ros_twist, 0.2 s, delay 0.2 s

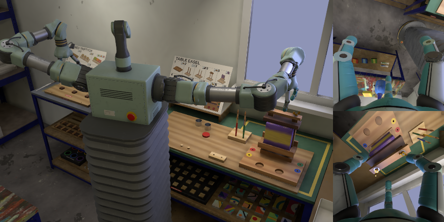R 313 -666 386, 15 3 -99, 97 19 16, 93, tips 0 -59 147, 45 26 147, -45 26 147. L 242 459 441, 0 0 -100, 48 -88 0, 142, tips 0 82 147, 71 -41 147, -71 -41 147. Base. Camera -1136 -600 1131, 81 29 -50, 32 -95 -3

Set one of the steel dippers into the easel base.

right_twist: {linear: {x: 0.078, y: 0.219, z: -0.093}, angular: {x: -0.12, y: -0.12, z: 0.63}}
right_gripper: {position: 0.063}
right_thumb: {thumb_x: 0.000, thumb_y: 0.026, thumb_z: 0.000}
right_index: {index_x: -0.018, index_y: -0.009, index_z: 0.000}
right_middle: {middle_x: 0.018, middle_y: -0.009, middle_z: 0.000}
left_twist: {linear: {x: 0.002, y: 0.002, z: -0.001}, angular: {x: 0.00, y: 0.00, z: 0.00}}
left_gripper: {position: 0.142}
left_thumb: {thumb_x: 0.000, thumb_y: 0.000, thumb_z: 0.000}
left_index: {index_x: 0.000, index_y: 0.000, index_z: 0.000}
left_middle: {middle_x: 0.000, middle_y: 0.000, middle_z: 0.000}
cmd_vel: {linear: {x: 0.000, y: 0.000}, angular: {z: 0.00}}
